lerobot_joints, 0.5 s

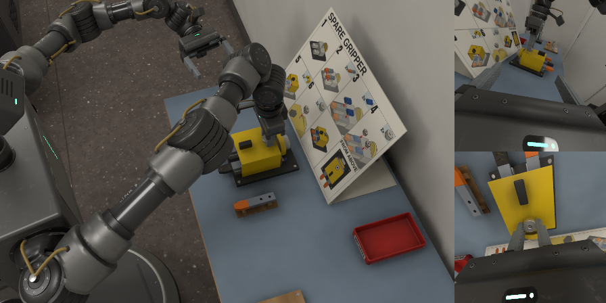R joints 110 -11 -124 46 -77 40 154, 637 -38 90, 0 0 -100, 14 99 0, 24. L joints 63 49 -55 77 -49 50 -130, 612 223 122, 10 -99 -12, -99 -10 5, 110. Torso joints 636. Base. Camera 263 -701 1190, 20 51 -84, 90 -43 -5
{"right_j1.pos": 109.8, "right_j2.pos": -11.1, "right_j3.pos": -123.9, "right_j4.pos": 45.6, "right_j5.pos": -76.7, "right_j6.pos": 40.0, "right_j7.pos": 153.6, "right_grip.pos": 22, "left_j1.pos": 63.4, "left_j2.pos": 48.6, "left_j3.pos": -55.3, "left_j4.pos": 77.0, "left_j5.pos": -48.7, "left_j6.pos": 49.7, "left_j7.pos": -129.8, "left_grip.pos": 100, "t1.pos": 636.4, "forward.pos": 0.0, "left.pos": 0.0, "turn_left.pos": 0.0}

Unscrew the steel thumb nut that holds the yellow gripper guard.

{"right_j1.pos": 114.8, "right_j2.pos": -10.8, "right_j3.pos": -134.5, "right_j4.pos": 54.9, "right_j5.pos": -61.0, "right_j6.pos": 47.2, "right_j7.pos": 97.5, "right_grip.pos": 0, "left_j1.pos": 63.5, "left_j2.pos": 48.5, "left_j3.pos": -55.3, "left_j4.pos": 77.0, "left_j5.pos": -48.7, "left_j6.pos": 49.7, "left_j7.pos": -129.8, "left_grip.pos": 100, "t1.pos": 635.4, "forward.pos": -0.1, "left.pos": 0.0, "turn_left.pos": 0.0}
